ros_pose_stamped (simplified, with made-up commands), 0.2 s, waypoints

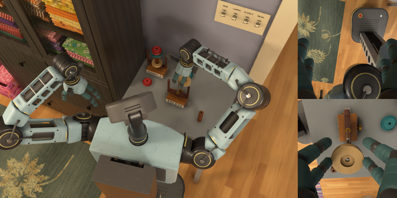R 426 -91 215, 3 12 -99, 97 -25 0, 45, tips 19 -31 131, 19 31 131, -19 33 131, -19 -33 131. L 178 274 327, 0 0 -100, 0 -100 0, 112, tips 19 66 131, 19 -66 131, -19 -66 131, -19 66 131. Base. Camera -312 -171 1361, 46 15 -88, 24 -97 -4
right_pose: {position: {x: 0.4261, y: -0.0915, z: 0.2150}, orientation: {x: -0.790, y: -0.610, z: -0.047, w: 0.037}}
right_gripper: {position: 0.0455}
right_thumb: {thumb_x: 0.0186, thumb_y: -0.0309, thumb_z: 0.1313}
right_index: {index_x: 0.0186, index_y: 0.0308, index_z: 0.1311}
right_middle: {middle_x: -0.0186, middle_y: 0.0331, middle_z: 0.1312}
right_ring: {ring_x: -0.0186, ring_y: -0.0332, ring_z: 0.1313}
left_pose: {position: {x: 0.1781, y: 0.2740, z: 0.3270}, orientation: {x: 1.000, y: 0.000, z: -0.001, w: 0.001}}
left_gripper: {position: 0.1117}
left_thumb: {thumb_x: 0.0186, thumb_y: 0.0661, thumb_z: 0.1311}
left_index: {index_x: 0.0186, index_y: -0.0661, index_z: 0.1311}
left_middle: {middle_x: -0.0186, middle_y: -0.0661, middle_z: 0.1311}
left_ring: {ring_x: -0.0186, ring_y: 0.0661, ring_z: 0.1310}
base: {forward: 0.0000, left: 0.0000, turn_left: 0.000}

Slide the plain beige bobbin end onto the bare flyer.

right_pose: {position: {x: 0.4324, y: -0.0704, z: 0.2088}, orientation: {x: -0.790, y: -0.610, z: -0.048, w: 0.037}}
right_gripper: {position: 0.0458}
right_thumb: {thumb_x: 0.0186, thumb_y: -0.0306, thumb_z: 0.1310}
right_index: {index_x: 0.0186, index_y: 0.0307, index_z: 0.1308}
right_middle: {middle_x: -0.0186, middle_y: 0.0041, middle_z: 0.1232}
right_ring: {ring_x: -0.0186, ring_y: -0.0032, ring_z: 0.1233}
left_pose: {position: {x: 0.1781, y: 0.2747, z: 0.3268}, orientation: {x: 1.000, y: 0.000, z: -0.001, w: 0.001}}
